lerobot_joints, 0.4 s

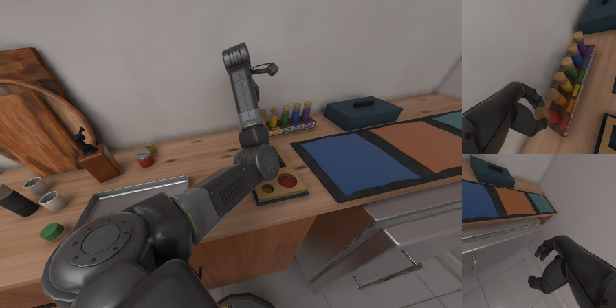R joints 133 68 -90 109 -93 90 -135, 470 -330 221, 0 0 -100, 100 -9 0, 42, tips 15 18 124, 23 75 126, 7 75 125, -10 40 66, -22 39 60. L joints 81 -1 35 81 -34 -105 -26, 602 421 129, -4 0 -100, -94 -33 3, 22, tips 15 -27 124, 24 -63 125, 6 -65 125, -10 -43 56, -22 -42 51. Torso joints 205. Base. Head 43 36. Camera 124 59 416, 51 56 -65, 68 -73 -9
{"right_j1.pos": 132.8, "right_j2.pos": 67.9, "right_j3.pos": -90.3, "right_j4.pos": 108.7, "right_j5.pos": -93.4, "right_j6.pos": 90.3, "right_j7.pos": -134.9, "right_grip.pos": 43, "right_thumb_x.pos": 15.2, "right_thumb_y.pos": 18.1, "right_thumb_z.pos": 124.5, "right_index_x.pos": 23.4, "right_index_y.pos": 74.8, "right_index_z.pos": 125.7, "right_middle_x.pos": 6.7, "right_middle_y.pos": 74.8, "right_middle_z.pos": 125.3, "right_ring_x.pos": -9.9, "right_ring_y.pos": 40.1, "right_ring_z.pos": 65.8, "right_little_x.pos": -21.5, "right_little_y.pos": 38.7, "right_little_z.pos": 59.6, "left_j1.pos": 81.0, "left_j2.pos": -0.8, "left_j3.pos": 35.5, "left_j4.pos": 80.7, "left_j5.pos": -33.7, "left_j6.pos": -105.2, "left_j7.pos": -25.9, "left_grip.pos": 22, "left_thumb_x.pos": 14.8, "left_thumb_y.pos": -27.0, "left_thumb_z.pos": 124.3, "left_index_x.pos": 23.6, "left_index_y.pos": -62.6, "left_index_z.pos": 125.0, "left_middle_x.pos": 5.8, "left_middle_y.pos": -64.6, "left_middle_z.pos": 124.8, "left_ring_x.pos": -9.8, "left_ring_y.pos": -42.6, "left_ring_z.pos": 55.8, "left_little_x.pos": -22.1, "left_little_y.pos": -41.9, "left_little_z.pos": 51.0, "t1.pos": 204.9, "forward.pos": 0.0, "left.pos": 0.0, "turn_left.pos": 0.0, "pan.pos": 43.1, "tilt.pos": 35.5}

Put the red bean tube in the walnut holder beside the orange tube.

{"right_j1.pos": 132.8, "right_j2.pos": 67.9, "right_j3.pos": -90.3, "right_j4.pos": 108.7, "right_j5.pos": -93.4, "right_j6.pos": 90.3, "right_j7.pos": -134.9, "right_grip.pos": 43, "right_thumb_x.pos": 15.3, "right_thumb_y.pos": 18.2, "right_thumb_z.pos": 124.5, "right_index_x.pos": 23.4, "right_index_y.pos": 74.9, "right_index_z.pos": 125.7, "right_middle_x.pos": 6.7, "right_middle_y.pos": 74.9, "right_middle_z.pos": 125.2, "right_ring_x.pos": -10.0, "right_ring_y.pos": 40.0, "right_ring_z.pos": 65.7, "right_little_x.pos": -21.3, "right_little_y.pos": 38.7, "right_little_z.pos": 59.7, "left_j1.pos": 79.5, "left_j2.pos": -1.2, "left_j3.pos": 35.8, "left_j4.pos": 81.6, "left_j5.pos": -33.3, "left_j6.pos": -104.5, "left_j7.pos": -26.0, "left_grip.pos": 7, "left_thumb_x.pos": 15.3, "left_thumb_y.pos": -40.5, "left_thumb_z.pos": 121.0, "left_index_x.pos": 22.7, "left_index_y.pos": -57.0, "left_index_z.pos": 123.3, "left_middle_x.pos": 5.6, "left_middle_y.pos": -56.7, "left_middle_z.pos": 121.8, "left_ring_x.pos": -9.9, "left_ring_y.pos": -42.1, "left_ring_z.pos": 56.0, "left_little_x.pos": -21.8, "left_little_y.pos": -42.0, "left_little_z.pos": 51.1, "t1.pos": 204.9, "forward.pos": 0.0, "left.pos": 0.0, "turn_left.pos": 0.0, "pan.pos": 43.0, "tilt.pos": 35.5}
